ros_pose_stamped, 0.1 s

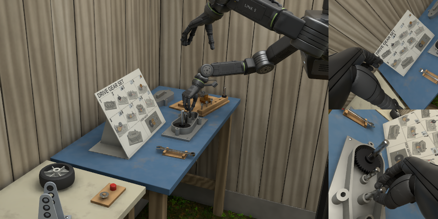R 596 -140 85, 3 3 -100, 61 79 4, 5, tips 13 28 104, 20 46 105, 6 47 105, -8 35 51, -18 33 47. L 512 320 504, 0 0 -100, -90 43 0, 81, tips 13 10 103, 18 -89 104, 3 -90 105, -11 -90 102, -24 -88 86. Base. Camera 357 1631 782, 19 -91 -37, -98 -21 2
right_pose: {position: {x: 0.5959, y: -0.1403, z: 0.0849}, orientation: {x: 0.322, y: 0.947, z: 0.020, w: 0.010}}
right_gripper: {position: 0.0053}
right_thumb: {thumb_x: 0.0126, thumb_y: 0.0285, thumb_z: 0.1041}
right_index: {index_x: 0.0201, index_y: 0.0459, index_z: 0.1050}
right_middle: {middle_x: 0.0056, middle_y: 0.0468, middle_z: 0.1049}
right_ring: {ring_x: -0.0081, ring_y: 0.0346, ring_z: 0.0513}
right_little: {little_x: -0.0183, little_y: 0.0332, little_z: 0.0466}
left_pose: {position: {x: 0.5119, y: 0.3198, z: 0.5035}, orientation: {x: 0.533, y: -0.846, z: 0.002, w: 0.001}}
left_gripper: {position: 0.0806}
left_thumb: {thumb_x: 0.0127, thumb_y: 0.0103, thumb_z: 0.1033}
left_index: {index_x: 0.0177, index_y: -0.0891, index_z: 0.1042}
left_middle: {middle_x: 0.0033, middle_y: -0.0896, middle_z: 0.1052}
left_ring: {ring_x: -0.0105, ring_y: -0.0901, ring_z: 0.1021}
left_little: {little_x: -0.0237, little_y: -0.0879, little_z: 0.0857}
base: {forward: 0.0000, left: 0.0000, turn_left: 0.000}

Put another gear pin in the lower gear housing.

right_pose: {position: {x: 0.5958, y: -0.1401, z: 0.0741}, orientation: {x: 0.322, y: 0.947, z: 0.020, w: 0.010}}
right_gripper: {position: 0.0000}
right_thumb: {thumb_x: 0.0136, thumb_y: 0.0396, thumb_z: 0.1008}
right_index: {index_x: 0.0193, index_y: 0.0411, index_z: 0.1040}
right_middle: {middle_x: 0.0045, middle_y: 0.0414, middle_z: 0.1026}
right_ring: {ring_x: -0.0081, ring_y: 0.0346, ring_z: 0.0496}
right_little: {little_x: -0.0173, little_y: 0.0343, little_z: 0.0452}
left_pose: {position: {x: 0.5118, y: 0.3199, z: 0.5036}, orientation: {x: 0.533, y: -0.846, z: 0.001, w: 0.001}}
